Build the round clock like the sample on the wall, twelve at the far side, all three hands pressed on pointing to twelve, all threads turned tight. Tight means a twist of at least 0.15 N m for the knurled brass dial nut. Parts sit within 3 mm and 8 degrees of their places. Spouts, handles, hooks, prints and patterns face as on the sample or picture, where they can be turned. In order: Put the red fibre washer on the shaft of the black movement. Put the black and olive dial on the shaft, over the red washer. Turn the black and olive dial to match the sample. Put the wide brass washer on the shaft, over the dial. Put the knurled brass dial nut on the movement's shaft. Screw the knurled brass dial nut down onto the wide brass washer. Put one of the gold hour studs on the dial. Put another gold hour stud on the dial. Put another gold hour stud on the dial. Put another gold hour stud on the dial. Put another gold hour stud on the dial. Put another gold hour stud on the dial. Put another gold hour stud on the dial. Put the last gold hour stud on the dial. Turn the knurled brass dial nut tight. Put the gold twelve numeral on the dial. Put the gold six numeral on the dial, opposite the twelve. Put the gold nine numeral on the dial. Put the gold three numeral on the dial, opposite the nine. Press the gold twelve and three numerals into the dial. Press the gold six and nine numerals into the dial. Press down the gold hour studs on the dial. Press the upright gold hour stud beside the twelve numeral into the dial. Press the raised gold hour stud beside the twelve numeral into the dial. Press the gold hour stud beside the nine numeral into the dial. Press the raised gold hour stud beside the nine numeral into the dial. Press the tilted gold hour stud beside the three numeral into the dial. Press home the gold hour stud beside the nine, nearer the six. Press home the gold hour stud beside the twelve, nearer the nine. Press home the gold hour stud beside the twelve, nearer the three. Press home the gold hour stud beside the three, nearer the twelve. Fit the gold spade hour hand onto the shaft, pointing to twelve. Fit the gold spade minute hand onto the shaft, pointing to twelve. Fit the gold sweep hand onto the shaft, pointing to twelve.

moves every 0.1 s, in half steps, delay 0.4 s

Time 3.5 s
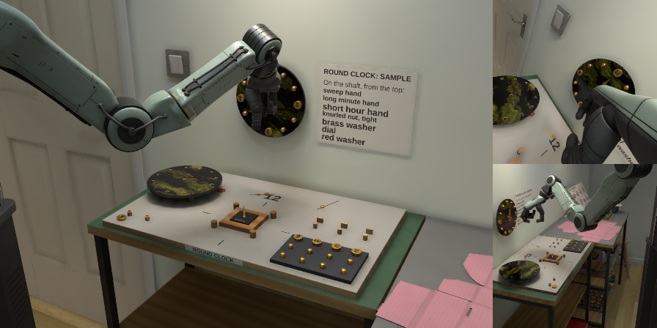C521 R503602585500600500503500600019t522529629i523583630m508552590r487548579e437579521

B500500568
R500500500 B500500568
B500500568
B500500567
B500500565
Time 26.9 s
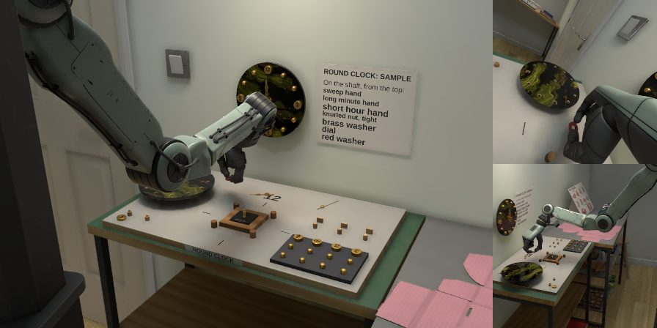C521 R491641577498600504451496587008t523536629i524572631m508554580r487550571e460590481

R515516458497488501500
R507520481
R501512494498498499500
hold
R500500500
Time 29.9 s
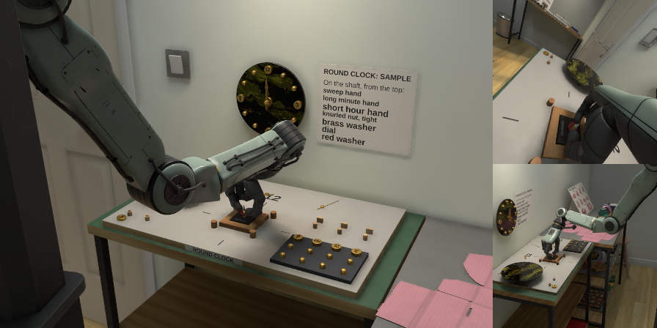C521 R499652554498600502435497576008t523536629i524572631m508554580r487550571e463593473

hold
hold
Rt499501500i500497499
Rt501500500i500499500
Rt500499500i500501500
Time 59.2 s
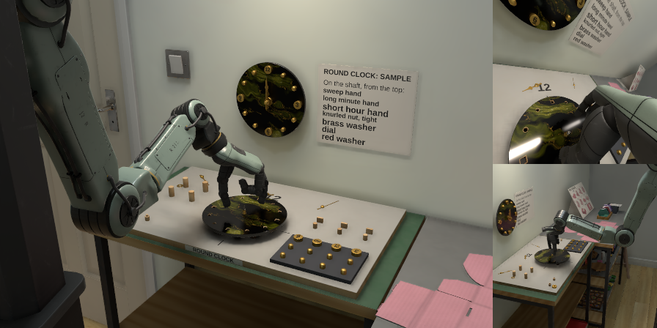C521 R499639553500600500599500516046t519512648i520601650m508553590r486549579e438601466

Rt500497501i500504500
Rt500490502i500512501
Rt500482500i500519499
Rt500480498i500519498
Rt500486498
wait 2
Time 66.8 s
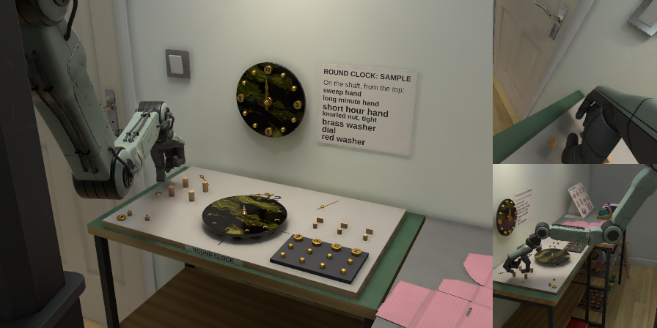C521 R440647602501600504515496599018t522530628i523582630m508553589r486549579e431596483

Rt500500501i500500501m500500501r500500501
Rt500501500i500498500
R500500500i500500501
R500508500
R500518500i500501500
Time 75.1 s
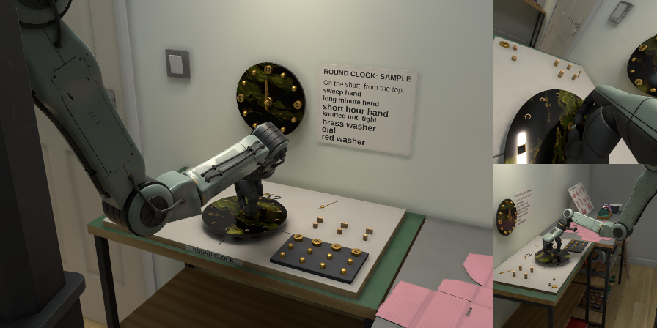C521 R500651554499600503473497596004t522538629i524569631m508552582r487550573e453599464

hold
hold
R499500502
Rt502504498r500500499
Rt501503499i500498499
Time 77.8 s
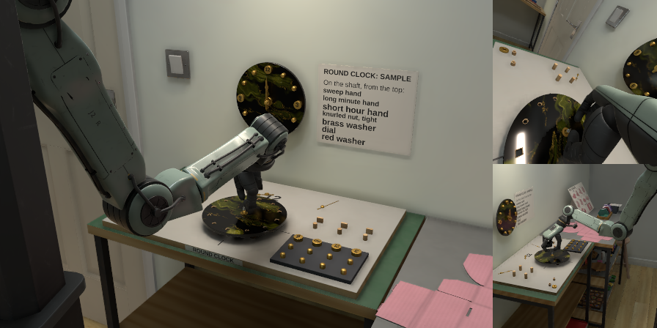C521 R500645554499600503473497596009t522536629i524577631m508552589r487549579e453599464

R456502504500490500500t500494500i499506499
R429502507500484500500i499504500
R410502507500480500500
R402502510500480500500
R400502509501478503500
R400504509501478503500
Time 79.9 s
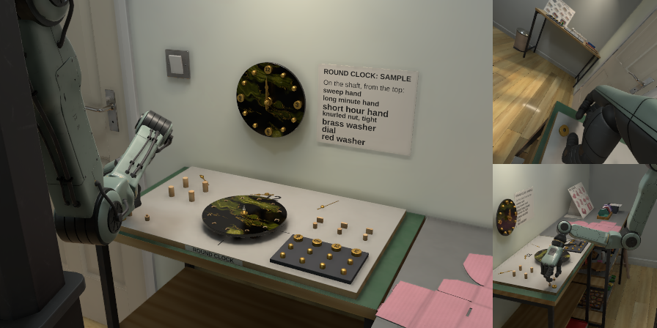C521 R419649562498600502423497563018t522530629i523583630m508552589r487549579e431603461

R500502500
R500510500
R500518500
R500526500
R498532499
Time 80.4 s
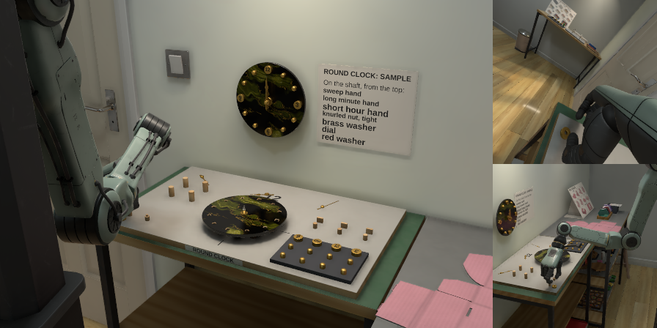C521 R418649562498600502422497563018t522530629i523583630m508552589r487549579e431603461

R498530499
R501524498
R500514500
R500508500
hold
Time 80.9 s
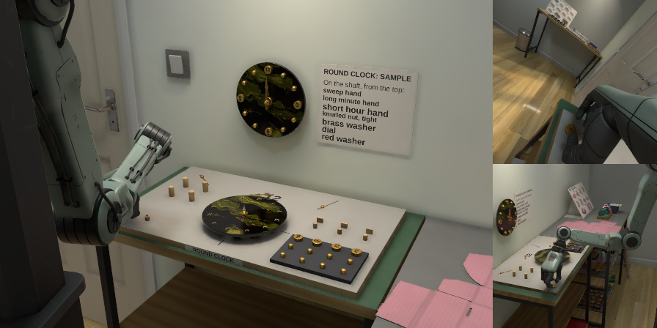C521 R418656562498600502422497563018t522530629i523583630m508552589r487549579e431603461

hold
Rt500502500i500498500
Rt500505500i500495500
hold
Ri500495500
Ri500495500
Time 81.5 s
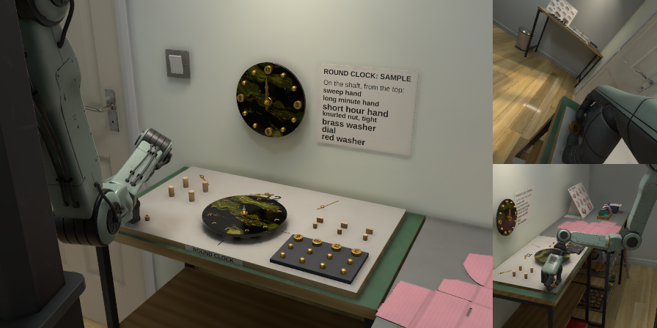C521 R418658562498600502422497563018t522530629i523582630m508552589r487549579e431603461

Rt500502500i500495500
Rt500502500i500498500
R500502500t500499499i500499499
Rt501502498i501497498m500500498r500500498
Rt501504498i501495498m500500496r500500496
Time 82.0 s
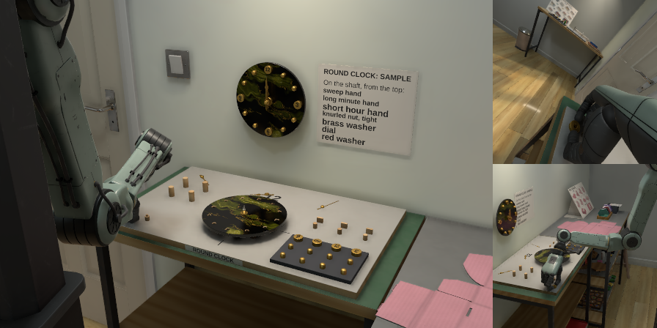C521 R418658562498600502422497563009t522535629i524575631m508552589r487549579e431603461

R500500500
R500496500t500505499i501494498m500500496r500500496
R500492500m500500496r500500497
R500486500m500500496r500500497
R500480500t501506498i501494498m500500496r500501497
R500478500
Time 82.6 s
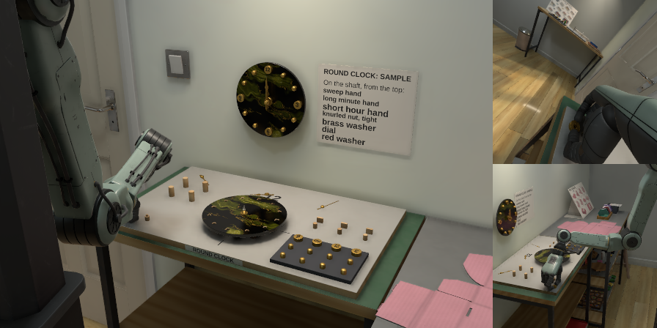C521 R418658562498600502422497563008t523536628i524574630m508552586r487549576e431603461

R500478500m500500496r500501497
R500486500
Rm500501497r500501497
hold
hold
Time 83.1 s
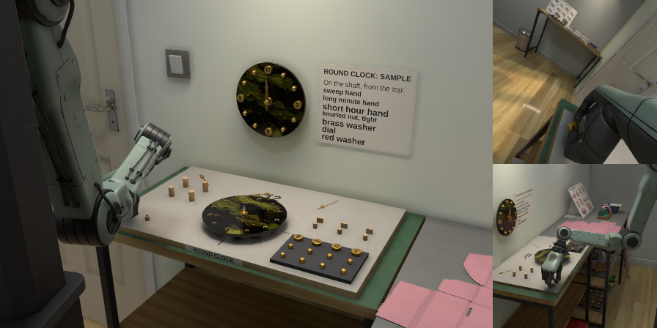C521 R418654562498600502422497563008t523536629i524573630m508552580r487550571e431603461

R500478500t500506497m500501499r500501499
R504456500
R526446499
R551450495
R576468493
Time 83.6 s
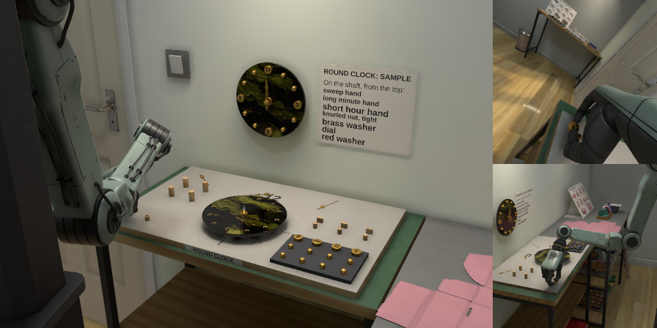C521 R418652561498600502422497563008t523536629i524573630m508553576r487551568e431603461

R593490492
R600500491
R600500491
R600500491
R599500493
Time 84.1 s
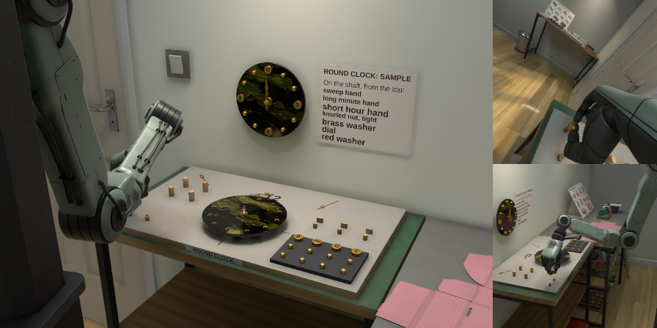C521 R431641561497600503422496563008t522536629i524573631m508554575r487552567e436602464

R599500493
R598500490
R598500490
R597500492
R599500493
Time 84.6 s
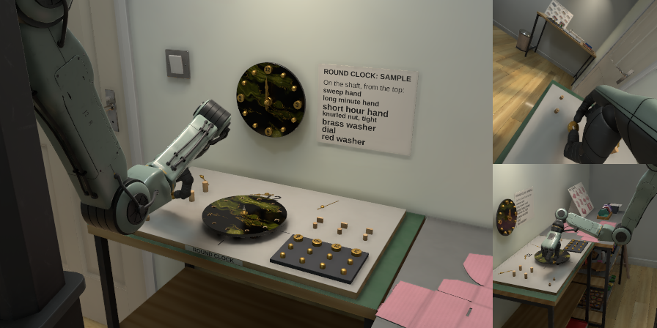C521 R461641558497600503422496563008t522536629i524573631m508554575r487552567e446599469

R597500492
R586502492
R569504494
R541512496
R517516498
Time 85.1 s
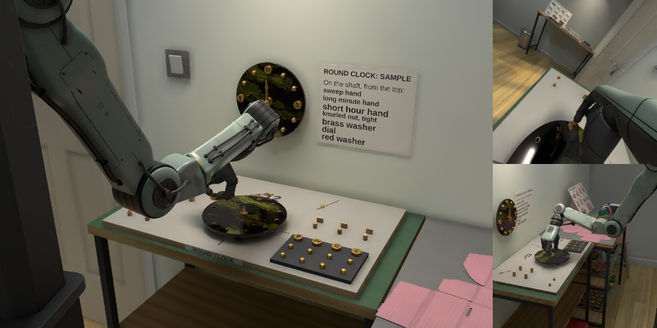C521 R486641556497600502422496563008t522536629i524573631m508554575r487552567e460593475

R503512499
R500502500
hold
R500500500
hold
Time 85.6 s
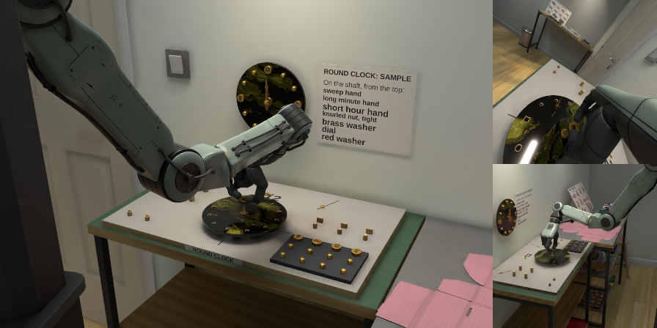C521 R499644555497600502422496563008t522536629i524573631m508554575r487551567e467589478

R497508501
R497514501
R498518499
R500516500
R500514500
R498514499
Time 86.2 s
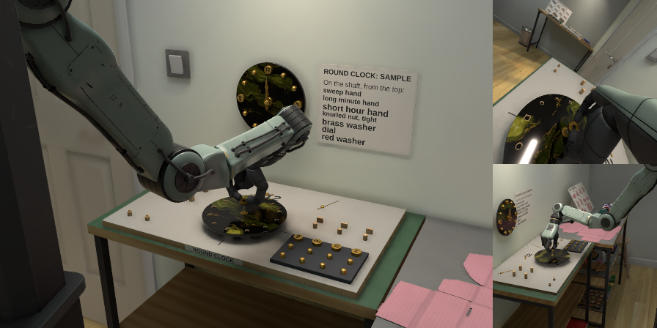C521 R499645555498600502422497563008t522536629i524573631m508554575r487551567e466590478

R500512500
R500512500500502500500
R500512500500516500500
R498510499500530500500
R498510499500536500500
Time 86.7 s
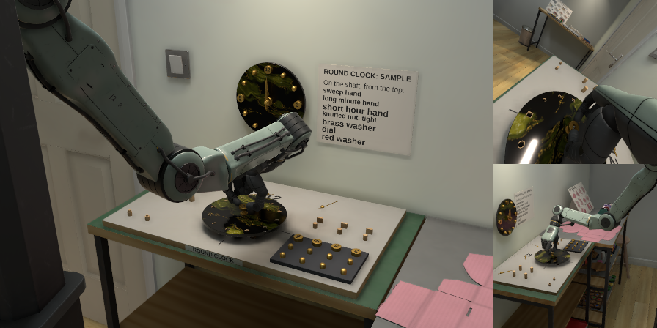C521 R499648555498600502422497563008t522537628i524574631m508554575r487551567e467589478

R498510499499538502500t502504499
R498510499499540502500
R498510499500538500500
R497510498500538500500
R496510500500538500500
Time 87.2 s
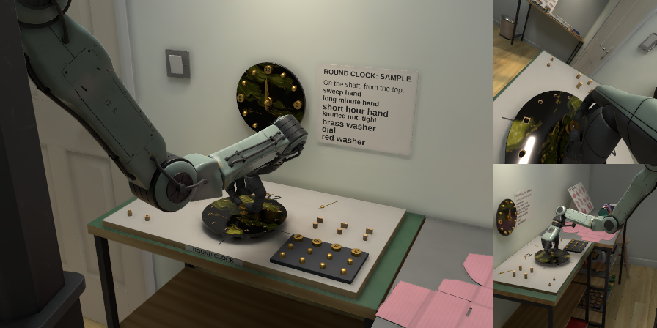C521 R499649555498600503438497578008t522537627i524574631m508554575r487551567e461594472

R496510500500538500500
R496510500500538500500
R496510500500538500500
R497510501500538500500
R497510501500540500500
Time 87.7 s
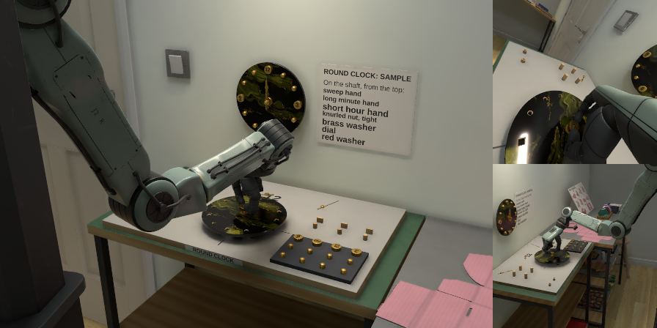C521 R500649554499600503469497595008t522537628i524574631m508554575r487551567e453599464

R496510500500540500500
R496510500500538500500
R496510500498538499500
R496510500498538499500
R497510501500536500500
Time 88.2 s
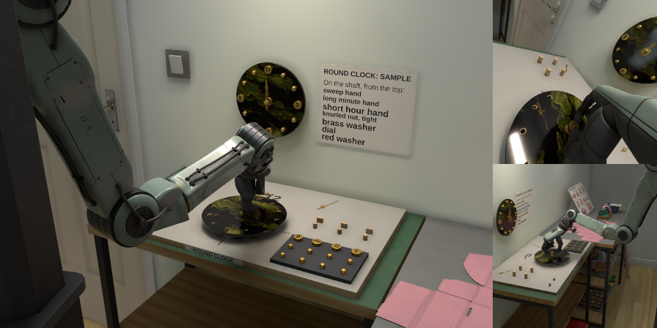C521 R500649554500600504505496600008t522537628i524574631m508554575r487551567e445602458

R497510501500522500500
hold
hold
R501502503
hold
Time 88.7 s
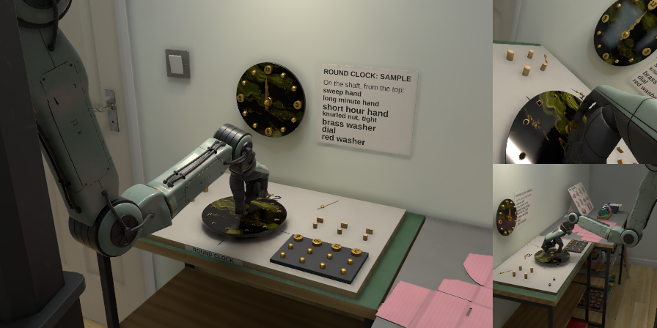C521 R500649553501600503538496593008t522537628i524574631m508554575r487551567e440604455

hold
hold
R500500500
hold
hold
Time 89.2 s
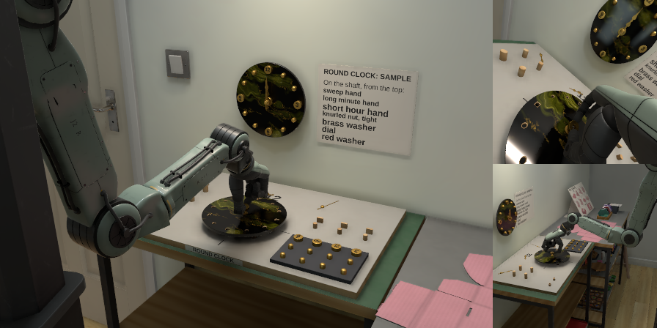C521 R500648553501600503538497592008t523536628i524573631m508554575r487551567e440604455

hold
Rt500505499
Rt500502500i500497499
Rt500500499i500501500
Rt500500499
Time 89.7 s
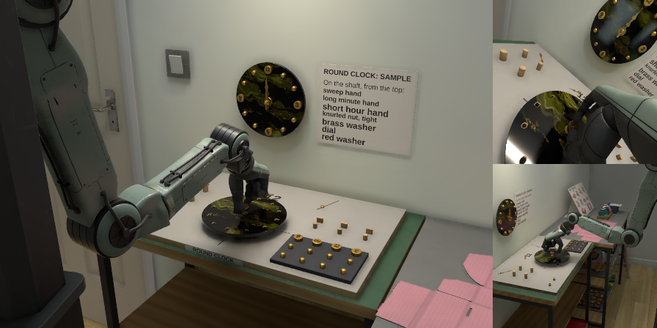C521 R500648553501600503538497592008t523536629i524573631m508554575r487551567e440604455

Rt500499500
Rt500498500i500501500
Rt500497500i500502500
Ri499503500
Rt500499500i499503500m500499503r500499502
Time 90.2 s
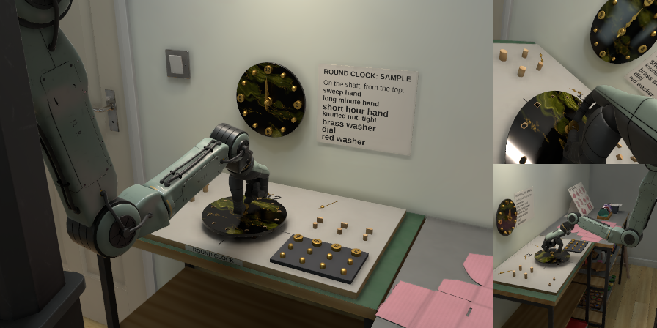C521 R500648553501600503539497592010t523536628i524574631m508554575r487551567e440604455

R499500502t499501501m500498508r500499506
R497500501m500498509r500499507
R497490501500508500500t499501500i500501500m500499508r500499507
R498476499500516500500m500500506r500499506
R500464500500520500500r500498505
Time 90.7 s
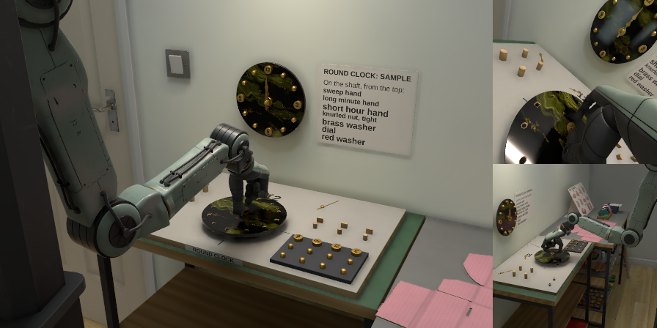C521 R500649553501600503539497592013t523533629i523578631m508553579r487551570e440604455

R500460500500522500500m500501503r500499503
R500470500500518500500
R500488500
R499498502
hold
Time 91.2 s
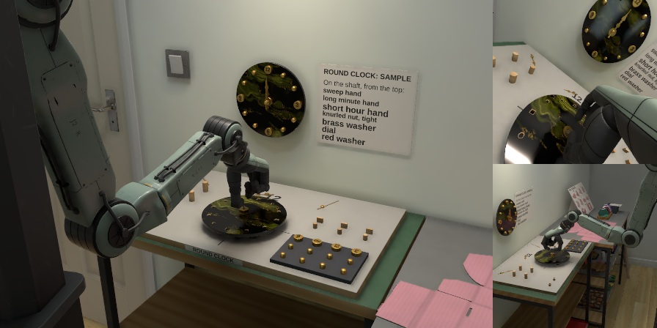C521 R500642553502600503551496586012t522534629i523579631m508552589r487548579e439604455

hold
Rt506503502i499505503m499500502
Rt533519502i499529510m499501521r500499510
Rt553540493i502560506m497540556r498513544
Rt551559476i506577487m497604548r493565563
Rt523565462i509557479m499624508r491616531
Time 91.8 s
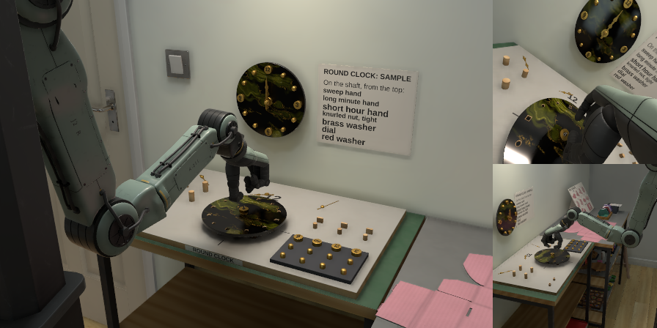C521 R500640554502600503554497584013t526536630i523582633m508553591r487548580e439604455

Rt495554463i510528483m501590475r493610490
Rt487530479i507510491m501524486r498553481
Rt493510493i502500501m500500499r500512490
Rt497491507i492471522m499471517r501488509
Rt491472515i489431534m500414513r503441520
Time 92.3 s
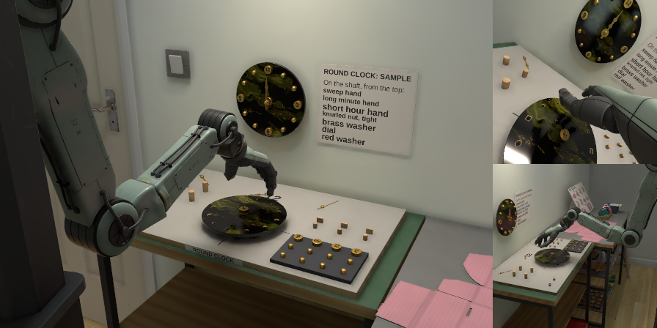C521 R500640554502600503554497584040t582611597i531665622m505675631r478654633e439604455

Rt477456514i491404524m502390478r507395493
Rt463447501i497423507m503412447r508401449
Rt469461494i500459497r504446439
Rt480476492i501489498m502492479r502488462
Rt489490495i501497499m500498492
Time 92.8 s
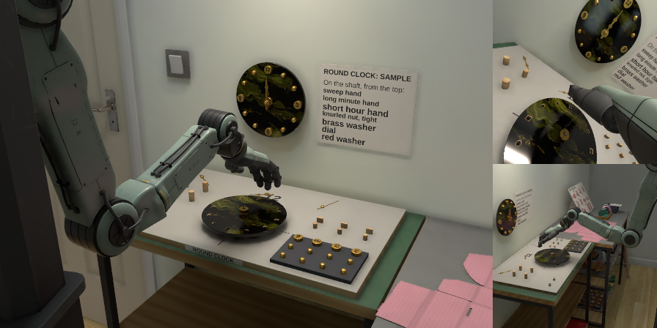C521 R500640554502600503554497584000t562596605i522604654m504590643r482602643e439604455

Rt494498497m500500494r500500496
R498500499502502497500t497498499i500495499
R496500495507508492500t498499499i500497499
R492502490513514489500
R488502488518518485500
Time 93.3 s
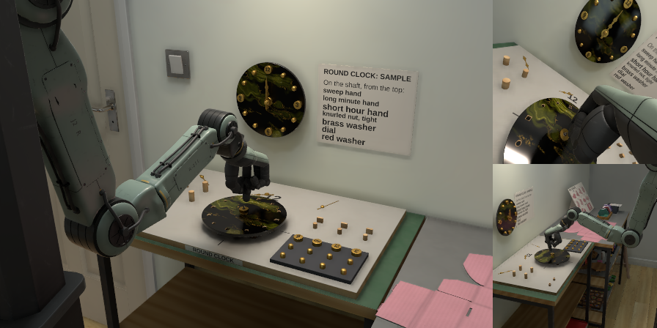C521 R500640554502600503554496584000t529554597i523560650m508552591r487548580e439604455

R486502487521520480500
R486502487522522478500
R488504488521522480500
R487504490521522480500
R487506490519520479500
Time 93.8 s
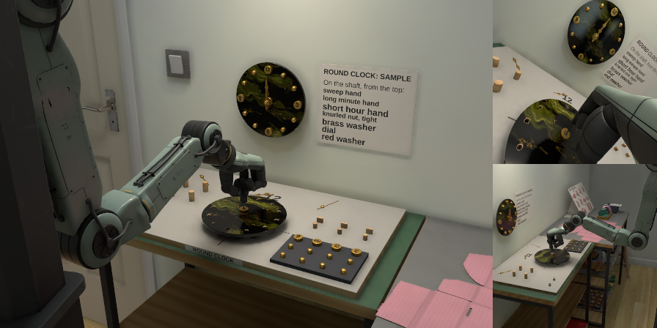C521 R498640552515598515564479574000t527553596i523558649m508553590r486549580e431606445

R487508490518518481500
R491514492515514486500
R492524493
R491524504
R491512520
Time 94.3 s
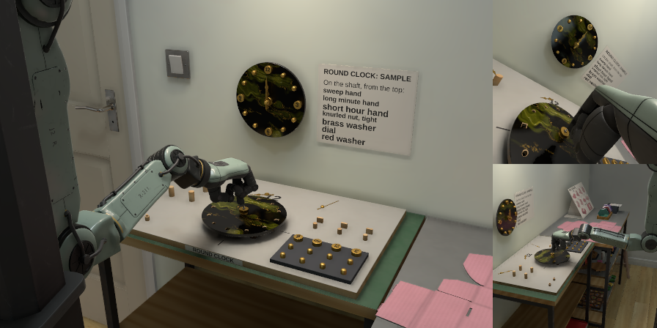C521 R496641549537589527570454555000t527553596i523558649m508553590r486548580e425606433

R499506530
R509508528500500500500
R519508523i500498499
R526508515
R528508507i500498499
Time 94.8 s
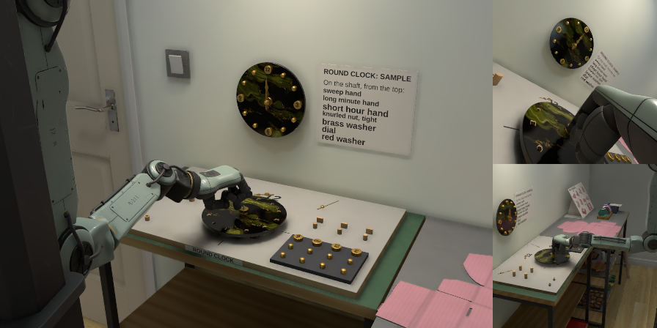C521 R494645552540587529570450551000t527553596i523558649m508553590r486548580e426606435

R527510497
R524508486i500501501
R519506476i500501501
R508506470
R497504470i499500500
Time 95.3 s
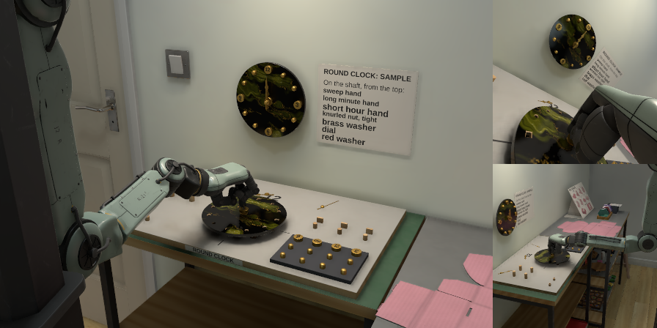C521 R499645556540587530570450551000t527553596i524554647m508553590r486548580e427606439

R488500472i500499499
R480498474i500498499
R473496487
R468496500i500502501
R472500516i500501500
